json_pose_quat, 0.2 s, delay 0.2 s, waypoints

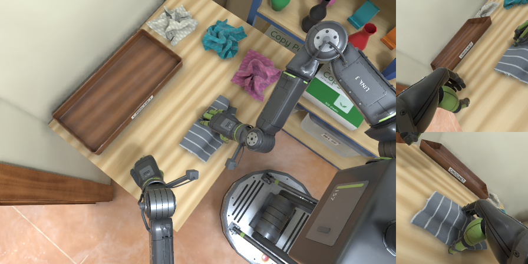R 464 -56 25, 16 0 -99, 98 -5 16, 95, tips 15 -8 124, 21 101 126, 4 102 126, -13 103 122, -27 100 104. L 530 175 91, -1 0 -100, -93 37 1, 26, tips 15 -26 125, 21 -67 125, 4 -68 125, -12 -68 122, -28 -69 110. Base. Camera 375 176 933, 14 -21 -97, -81 -59 1
{"right": {"position": [0.464, -0.056, 0.025], "rotation": [0.059, 0.724, 0.685, 0.058], "gripper": 0.095, "thumb": [0.015, -0.008, 0.124], "index": [0.021, 0.101, 0.126], "middle": [0.004, 0.102, 0.126], "ring": [-0.013, 0.103, 0.122], "little": [-0.027, 0.100, 0.104]}, "left": {"position": [0.530, 0.175, 0.091], "rotation": [0.002, 0.561, -0.828, -0.003], "gripper": 0.026, "thumb": [0.015, -0.026, 0.125], "index": [0.021, -0.067, 0.125], "middle": [0.004, -0.068, 0.125], "ring": [-0.012, -0.068, 0.122], "little": [-0.028, -0.069, 0.110]}, "base": [0.000, 0.000, 0.000]}

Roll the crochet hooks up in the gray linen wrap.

{"right": {"position": [0.460, -0.056, 0.025], "rotation": [0.061, 0.723, 0.685, 0.058], "gripper": 0.096, "thumb": [0.015, -0.012, 0.123], "index": [0.021, 0.106, 0.125], "middle": [0.004, 0.106, 0.126], "ring": [-0.013, 0.107, 0.122], "little": [-0.028, 0.104, 0.102]}, "left": {"thumb": [0.015, -0.027, 0.125], "middle": [0.004, -0.067, 0.125]}, "base": [0.000, -0.001, 0.000]}
